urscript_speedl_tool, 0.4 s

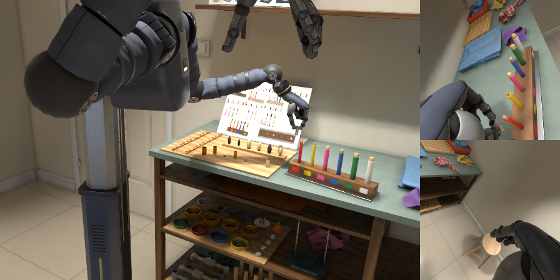R 88 62 598, 0 100 0, 100 0 -9, 96, tips 15 -12 123, 21 106 124, 4 106 125, -13 107 122, -28 104 102. L 351 448 1472, 3 100 -1, -99 3 11, 1, tips 15 -36 124, 16 -59 125, 7 -44 67, -10 -41 60, -21 -40 54. Base. Camera 643, 1 33 94, 100 -3 0

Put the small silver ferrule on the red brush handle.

speedl(in_tool([0.000, 0.000, 0.000, 0.00, 0.00, 0.00]), a=5) # right
rq_move(0) # right
set_thumb([0.000, 0.000, 0.000]) # right
set_index([0.000, 0.000, 0.000]) # right
set_middle([0.000, 0.000, 0.000]) # right
set_ring([0.000, 0.000, 0.000]) # right
set_little([0.000, 0.000, 0.000]) # right
speedl(in_tool([0.011, -0.045, -0.002, 0.01, -0.01, 0.04]), a=5) # left
rq_move(255) # left
set_thumb([0.000, 0.000, 0.000]) # left
set_index([0.000, 0.000, 0.000]) # left
set_middle([0.000, 0.000, 0.000]) # left
set_ring([0.000, 0.000, 0.000]) # left
set_little([0.000, 0.000, 0.000]) # left
set_base([0.000, 0.000, 0.000])
